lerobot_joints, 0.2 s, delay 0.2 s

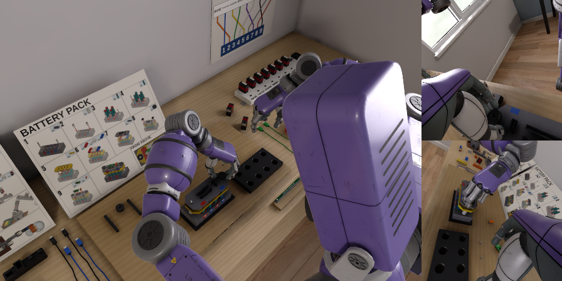R joints 113 75 -74 98 114 -72 -40, 485 -303 184, 0 0 -100, 47 88 0, 39, tips 15 10 124, 15 84 125, 6 43 74, -10 40 66. L joints 105 3 -68 64 104 -90 -69, 482 -107 124, 0 0 -100, 63 78 0, 27, tips 16 -26 124, 24 -69 125, 6 -67 126, -10 -43 56. Torso joints 411. Base. Camera 108 333 889, 47 -49 -73, -70 -71 3
{"right_j1.pos": 112.9, "right_j2.pos": 74.9, "right_j3.pos": -74.0, "right_j4.pos": 98.2, "right_j5.pos": 113.6, "right_j6.pos": -72.5, "right_j7.pos": -40.1, "right_grip.pos": 40, "right_thumb_x.pos": 15.1, "right_thumb_y.pos": 9.9, "right_thumb_z.pos": 124.2, "right_index_x.pos": 14.7, "right_index_y.pos": 83.7, "right_index_z.pos": 125.3, "right_middle_x.pos": 6.2, "right_middle_y.pos": 43.5, "right_middle_z.pos": 74.3, "right_ring_x.pos": -9.9, "right_ring_y.pos": 40.4, "right_ring_z.pos": 65.7, "left_j1.pos": 105.3, "left_j2.pos": 3.3, "left_j3.pos": -68.2, "left_j4.pos": 63.9, "left_j5.pos": 104.3, "left_j6.pos": -90.3, "left_j7.pos": -69.1, "left_grip.pos": 28, "left_thumb_x.pos": 15.9, "left_thumb_y.pos": -26.2, "left_thumb_z.pos": 124.3, "left_index_x.pos": 24.3, "left_index_y.pos": -68.5, "left_index_z.pos": 125.1, "left_middle_x.pos": 5.8, "left_middle_y.pos": -67.2, "left_middle_z.pos": 125.9, "left_ring_x.pos": -10.1, "left_ring_y.pos": -43.1, "left_ring_z.pos": 56.0, "t1.pos": 410.9, "forward.pos": 0.0, "left.pos": 0.0, "turn_left.pos": 0.0}

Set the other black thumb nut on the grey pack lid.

{"right_j1.pos": 112.9, "right_j2.pos": 74.8, "right_j3.pos": -74.0, "right_j4.pos": 98.2, "right_j5.pos": 113.6, "right_j6.pos": -72.5, "right_j7.pos": -40.1, "right_grip.pos": 41, "right_thumb_x.pos": 15.1, "right_thumb_y.pos": 10.0, "right_thumb_z.pos": 124.3, "right_index_x.pos": 14.7, "right_index_y.pos": 84.0, "right_index_z.pos": 125.3, "right_middle_x.pos": 6.2, "right_middle_y.pos": 43.6, "right_middle_z.pos": 73.6, "right_ring_x.pos": -9.8, "right_ring_y.pos": 40.4, "right_ring_z.pos": 65.8, "left_j1.pos": 107.4, "left_j2.pos": 5.5, "left_j3.pos": -68.4, "left_j4.pos": 66.4, "left_j5.pos": 105.7, "left_j6.pos": -88.8, "left_j7.pos": -64.2, "left_grip.pos": 35, "left_thumb_x.pos": 14.8, "left_thumb_y.pos": -22.1, "left_thumb_z.pos": 124.3, "left_index_x.pos": 24.3, "left_index_y.pos": -71.9, "left_index_z.pos": 125.5, "left_middle_x.pos": 5.8, "left_middle_y.pos": -72.0, "left_middle_z.pos": 125.7, "left_ring_x.pos": -10.1, "left_ring_y.pos": -42.1, "left_ring_z.pos": 61.0, "t1.pos": 411.2, "forward.pos": 0.0, "left.pos": 0.0, "turn_left.pos": 0.0}
